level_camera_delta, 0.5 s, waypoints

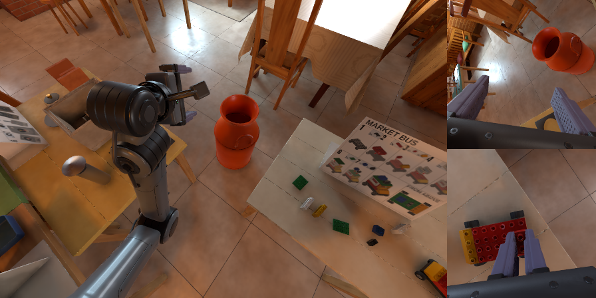R 832 711 -221, 28 95 14, 46 0 -89, 15. L -91 318 314, 23 61 76, 5 77 -64, 94. Base. Camera 799, 0 90 44, 100 0 0

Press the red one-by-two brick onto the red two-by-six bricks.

R503510499500498500486 L500500500 B500500500
